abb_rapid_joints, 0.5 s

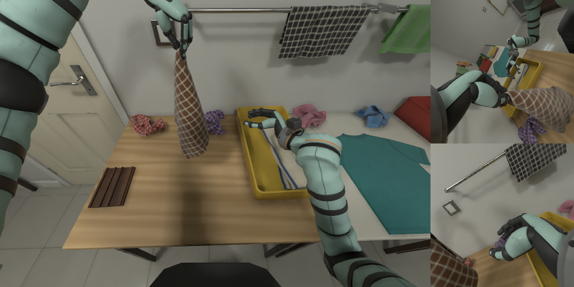R joints 26 18 -5 130 46 -75 107, 517 -104 260, 40 88 -26, 91 -42 0, 31, tips 13 17 105, 18 61 106, 3 61 105. L joints 102 42 -40 62 148 -119 -10, 549 78 432, 17 -3 -98, 18 98 0, 0, tips 14 -40 103, 19 -45 106, 4 -34 104. Torso joints 235. Base. Head 0 40. Camera 148 0 558, 67 0 -74, 0 -100 0
T_ROB_R: MoveAbsJ [26.2,18.2,-5.4,130.3,46.3,-75.5,106.6], vmax, fine, tool0;
T_ROB_R: g_MoveTo 31.3;
T_ROB_R: Set_thumb [12.7,17.4,104.6];
T_ROB_R: Set_index [17.8,61.2,105.5];
T_ROB_R: Set_middle [3.5,61.4,105.4];
T_ROB_L: MoveAbsJ [102.3,41.8,-40.0,62.2,148.5,-119.3,-10.2], vmax, fine, tool0;
T_ROB_L: g_MoveTo 0.0;
T_ROB_L: Set_thumb [14.2,-39.9,102.8];
T_ROB_L: Set_index [18.6,-44.8,106.3];
T_ROB_L: Set_middle [3.8,-34.5,103.6];
Set_torso [235.3];
Set_base [0.0,0.0,0.0];
Set_head [-0.1,40.2];

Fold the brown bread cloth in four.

T_ROB_R: g_MoveTo 31.1;
T_ROB_R: Set_thumb [12.2,17.3,104.5];
T_ROB_R: Set_index [17.8,61.4,105.5];
T_ROB_R: Set_middle [3.4,61.5,105.4];
T_ROB_L: g_MoveTo 0.1;
T_ROB_L: Set_thumb [17.1,-67.7,85.2];
T_ROB_L: Set_index [14.9,-18.1,91.6];
T_ROB_L: Set_middle [5.2,-26.7,97.4];
Set_base [0.0,0.1,0.0];
